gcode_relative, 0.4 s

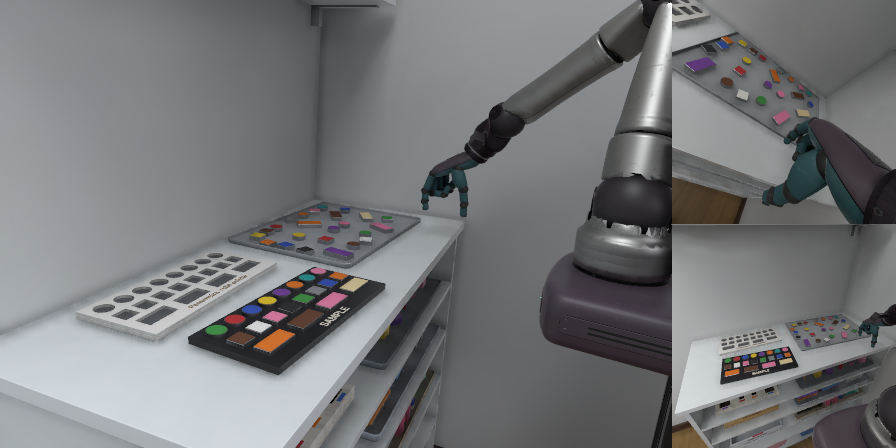R 439 -213 85, 0 0 -100, 100 0 0, 52, tips 15 -1 125, 15 89 126, 6 43 75, -10 40 66, -21 39 60. Base. Camera 36 931 362, 50 -83 -27, -85 -53 5

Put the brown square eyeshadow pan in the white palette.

G91 G1 X80.3 Y53.9 Z-9.5 A0.1 B0.2 C1.1 S30.1
M100 (thumb) 0.1 13.4 0.3
M100 (index) 0.0 -14.3 0.1
